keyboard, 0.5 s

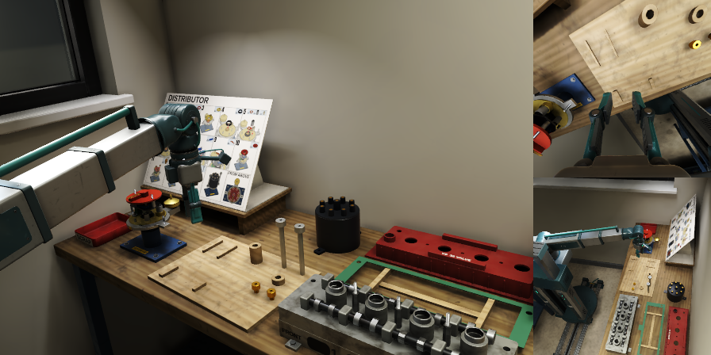R -210 432 980, 0 100 1, 44 1 -90, 33. Base. Camera 587, -3 34 94, 100 8 0

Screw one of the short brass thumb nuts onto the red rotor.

> d81 f50 s75 e13
